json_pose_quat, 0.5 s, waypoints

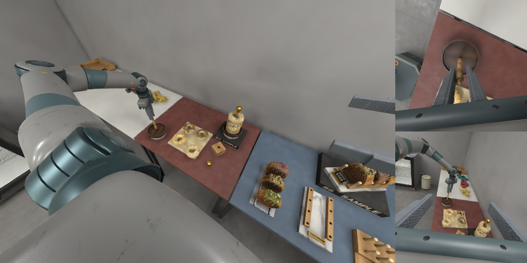R 431 -60 624, 8 96 -28, 99 -5 12, 128. L 409 698 181, 0 0 -100, 79 62 0, 24. Base. Camera 113 51 809, 48 41 -77, 64 -77 0
{"right": {"position": [0.431, -0.060, 0.624], "rotation": [0.379, -0.554, -0.576, -0.467], "gripper": 0.128}, "left": {"position": [0.409, 0.698, 0.181], "rotation": [0.003, 0.437, 0.899, 0.000], "gripper": 0.024}, "base": [0.000, 0.000, 0.000]}

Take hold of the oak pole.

{"right": {"position": [0.431, -0.061, 0.624]}, "left": {"position": [0.409, 0.698, 0.182], "rotation": [0.002, 0.456, 0.890, -0.002], "gripper": 0.000}}
